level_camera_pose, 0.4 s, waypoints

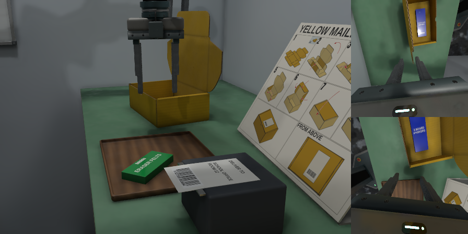R -46 176 842, 1 100 1, 100 -1 6, 72. L 0 44 1180, -7 100 -3, -91 -8 -41, 39. Base. Camera 290, 0 29 96, 100 1 0
R489544461501600501600499506072 L500511545493600497409492459039 B500500500

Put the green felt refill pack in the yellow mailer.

R488550419500600500595500470072
